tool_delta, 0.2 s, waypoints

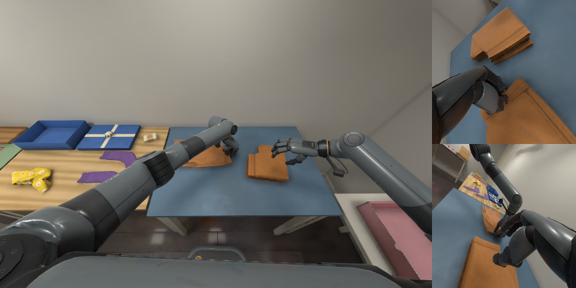R 279 507 347, -34 93 15, -84 -37 39, 54, tips 16 12 123, 27 82 125, 6 82 124, -16 83 121. L 65 662 480, -24 97 -1, -97 -24 -4, 0, tips 17 -46 118, 25 -58 123, 6 -58 122, -14 -58 121. Base. Head 2 50. Camera 1460, 0 77 64, 100 0 0

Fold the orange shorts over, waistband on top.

R501500500500500500501t500500500i500500500m500500500r500500500 L500503503496501500500t503481491i499518493m500507499r500503500 E499500
